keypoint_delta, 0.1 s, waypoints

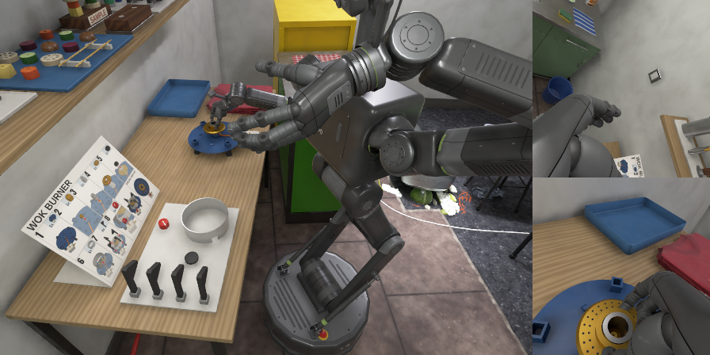R -243 785 1222, -35 92 -17, -41 1 91, 29, tips 14 16 124, 14 77 125, 6 45 62, -11 43 56, -22 41 51. L -23 217 405, -92 16 37, 29 -37 88, 96, tips 15 12 123, 21 -106 124, 4 -106 125, -13 -107 122, -28 -104 102. Base. Camera 901, -1 68 74, 100 1 0

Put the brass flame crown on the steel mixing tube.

R500503500494499513506499486t503537488i506463488m500500500r500500500l501499500 L500500500500500499501500499 B499500500
